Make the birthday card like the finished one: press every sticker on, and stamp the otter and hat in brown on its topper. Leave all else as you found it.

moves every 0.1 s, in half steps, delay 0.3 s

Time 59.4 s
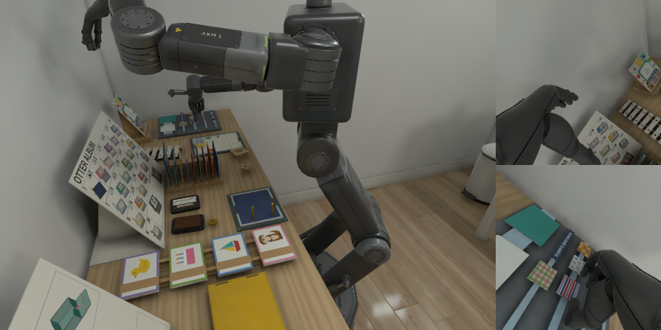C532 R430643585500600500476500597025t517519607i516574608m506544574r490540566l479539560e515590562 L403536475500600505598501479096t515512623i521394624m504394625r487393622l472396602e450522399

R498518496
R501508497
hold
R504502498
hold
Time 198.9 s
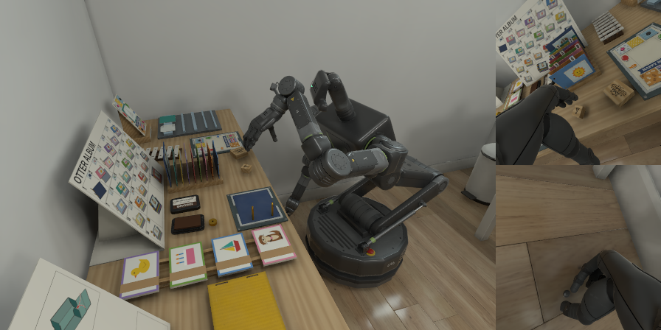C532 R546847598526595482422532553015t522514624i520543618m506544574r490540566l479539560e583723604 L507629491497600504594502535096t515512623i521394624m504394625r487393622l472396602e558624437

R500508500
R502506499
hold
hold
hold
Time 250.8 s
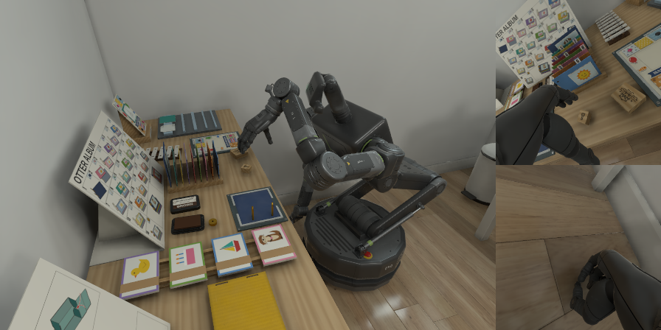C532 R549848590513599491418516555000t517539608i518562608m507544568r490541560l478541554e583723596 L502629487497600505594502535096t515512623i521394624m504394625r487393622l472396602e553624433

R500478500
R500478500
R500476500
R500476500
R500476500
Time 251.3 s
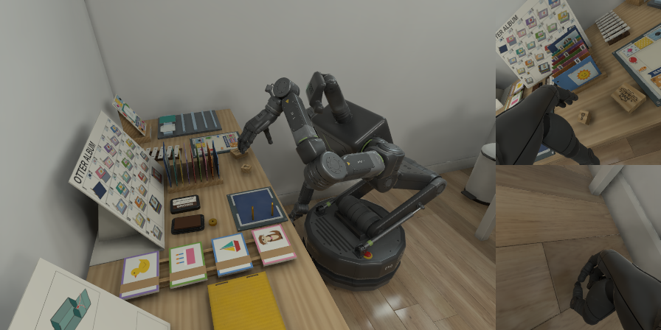C532 R549844590513599491418516555000t517539608i518562608m507544568r490541560l478541554e588721602 L502629487497600505594502535096t515512623i521394624m504394625r487393622l472396602e553624433

R500478500
R500480500
R502484499
R500488500
R500492500
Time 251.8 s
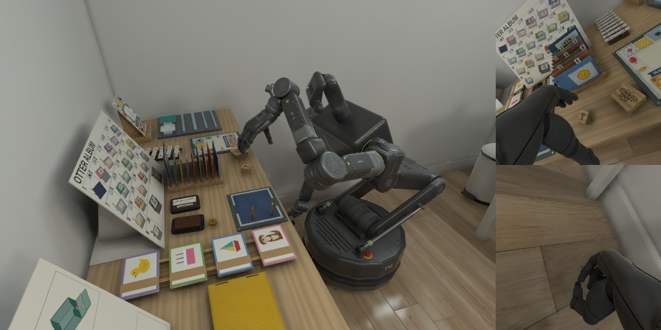C532 R549838590513599491418516555000t517539608i518562608m507544568r490541560l478541554e591719607 L502629487497600504594502535096t515512623i521394624m504394625r487393622l472396602e553624433

hold
hold
hold
R497494499 L503492501
R495484498e496490497 L505482502e509482500
R494472497e496476493 L507466501499500503500e516464501
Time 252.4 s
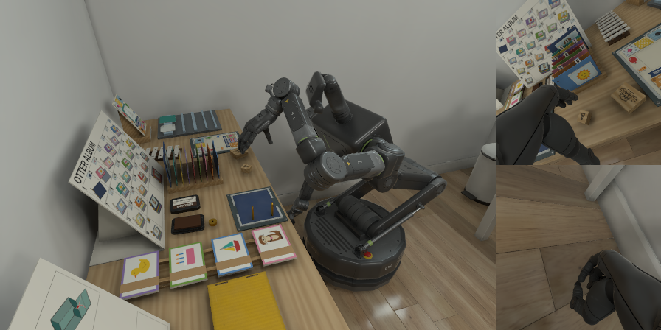C532 R549837590513599491418516555000t517539608i518562608m507544568r490541560l478541554e592718608 L502629487497600504594502535096t515512623i521394624m504394625r487393622l472396602e553624433

R494460497499502503500e496460488 L510452502e526450502
R496452497e497454490 L507448501e525446505
R496442497e503446496 L504440500e526440507
R499444498e503448496 L502444499e524442508
R500450500e500450491 L502450499e526446507
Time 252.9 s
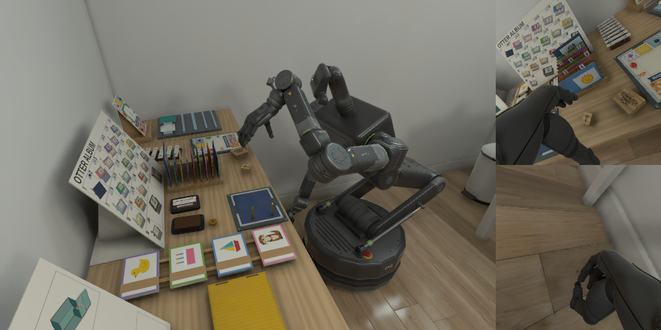C532 R547829589512599490419515556000t517539608i518562608m507544568r490541560l478541554e592711607 L503619487495600504594503535096t515512623i521394624m504394625r487393622l472396602e557614434

R500456500e498452488 L502456499499500503500e525450505
R502454499e499452489 L502454499e523450506
R502452499e500452491 L502454499e522450507
R501454502e496452488 L502456499e523450509
R503456501e495452487 L502458499e523448509
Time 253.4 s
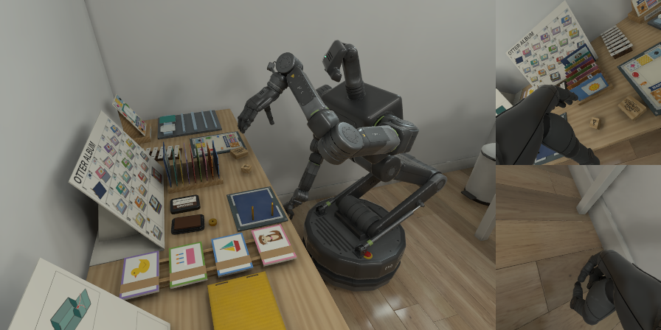C532 R547817589512599490419515556000t517539608i518562608m507544568r490541560l478541554e592698605 L503607487495600504594504535096t515512623i521394624m504394625r487393622l472396602e563600436

R503456501e498452488 L502456499e521450509
R502458499e497454486 L501458497e520452508
R503456501e497454486 L499458498500500500500e518452509
R503458501e494452485 L499460498e518452509
R504454503e496450488 L500456500502500499500e519450510
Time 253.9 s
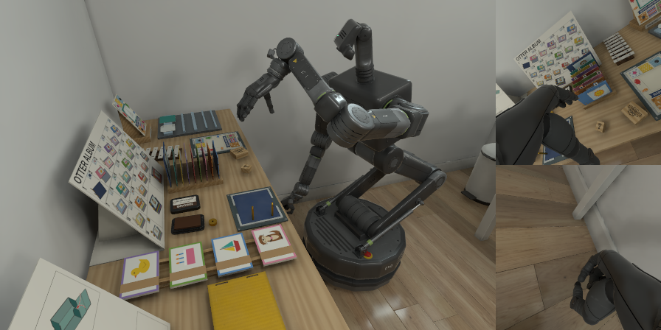C532 R547806589512599490419515556000t517539608i518562608m507544568r490541560l478541554e592686603 L503596487495600504594504535096t515512623i521394624m504394625r487393622l472396602e569587438

R503456501e494450485 L502458499e518452509
R504456503e495452487 L502460499e516452510
R504456500e494452485 L499460498500500500500e516452510
R506460503502500499500e489450479 L499462498e515454508
R505468502e472450460 L499470498e514458506
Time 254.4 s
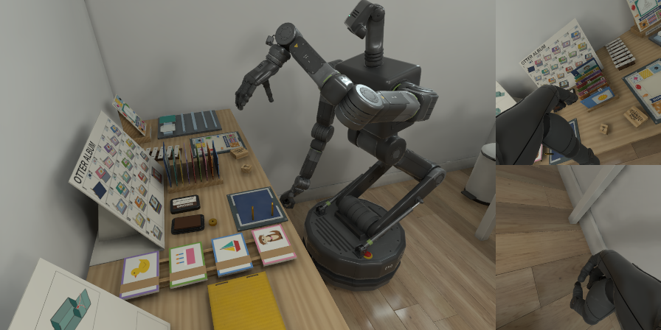C532 R548795589512599490419515556000t517539608i518562608m507544568r490541560l478541554e591674599 L503586487496600504594503535096t515512623i521394624m504394625r487393622l472396602e573575440

R505478502e472464463 L501484497e511474503
R504490500501500497500e484482479 L499494498502500499500
R504498503e498498496 L501500497
hold
L503492501498500501500
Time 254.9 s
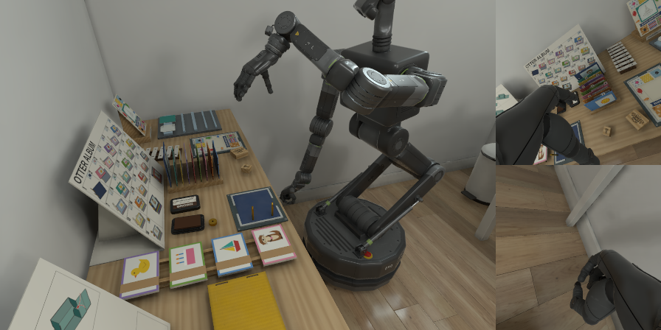C532 R549789590513599491419516556000t517539608i518562608m507544568r490541560l478541554e587664593 L502580487496600505594502535096t515512623i521394624m504394625r487393622l472396602e576567441

hold
hold
R494492497501498502500
R488486495501496502500
R482476491501492502500
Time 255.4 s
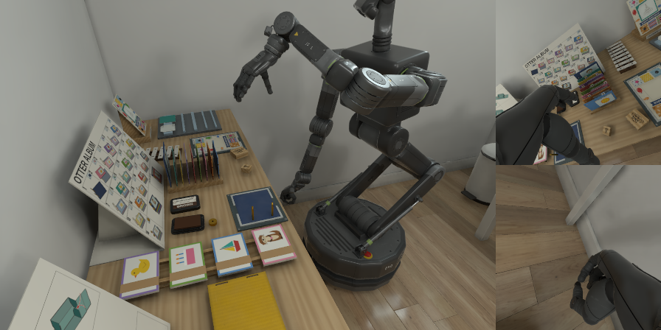C532 R549789590514599491419516556000t517539608i518562608m507544568r490541560l478541554e587664593 L502580487497600504594502535096t515512623i521394624m504394625r487393622l472396602e576567441

R478470489502490504500
R468462483503484505500
R463458481503480505500
R458452479502474508500
R458448475503472510500
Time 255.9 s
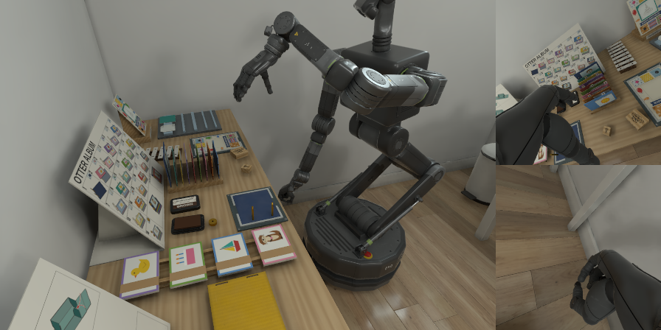C532 R544783587512599494414514550000t517539608i518562608m507544568r490541560l478541554e592664600 L502580487497600504594502535096t515512623i521394624m504394625r487393622l472396602e576567441

R455444474504470512500
R456446476503470510500
R457448477503472510500
R459452478500476509500
R466458482499480507500
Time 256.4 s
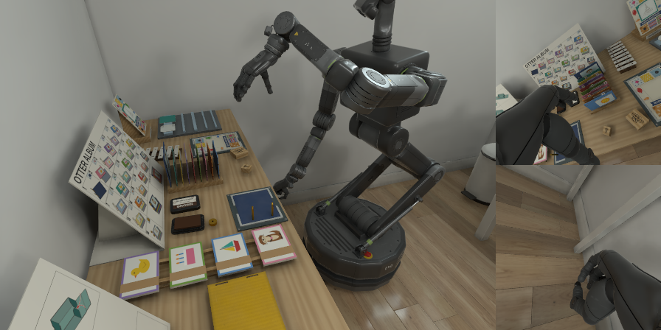C532 R533771582505600499404505528000t517539608i518562608m507544568r490541560l478541554e593662610 L502580487497600504594502535096t515512623i521394624m504394625r487393622l472396602e576567441

R470464486500484504500
R477472487500490504500
R482478491
L504498498
R496494497500498500500
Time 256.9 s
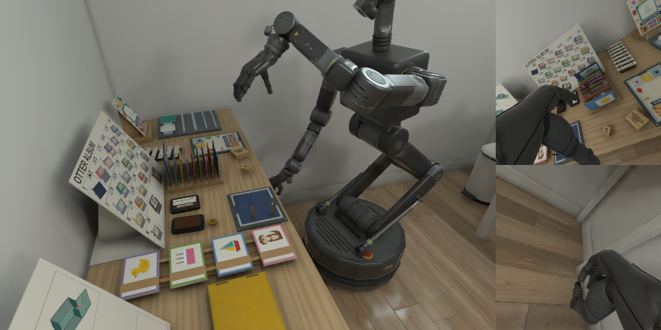C532 R524761578500600500401500512000t517539608i518562608m507544568r490541560l478541554e590660616 L502580487497600504594502535096t515512623i521394624m504394625r487393622l472396602e576567441

hold
hold
hold
R486496503498498505500
R469494505498496513500
